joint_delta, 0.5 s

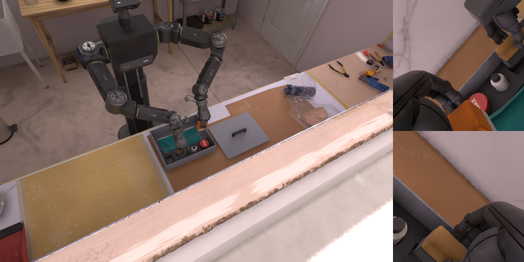R joints 77 5 -104 66 45 -61 84, 618 33 97, 0 0 -100, 100 -6 0, 21, tips 14 22 105, 20 56 105, 4 55 105, -9 36 47, -19 35 42. L joints 90 53 -114 109 40 -44 69, 546 191 147, 6 -1 -100, -97 23 -6, 33, tips 12 -16 104, 20 -61 105, 5 -61 105, -9 -36 47, -18 -35 42. Torso joints 840. Base. Camera 1177 -311 1248, -45 34 -83, 52 85 7

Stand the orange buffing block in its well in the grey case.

R482485477466492530512485t500516495i500491497m500493498r500500500l500500500 L500500500500500500500485t501482496i499508498m500509497r500500500l500500500 B500500500
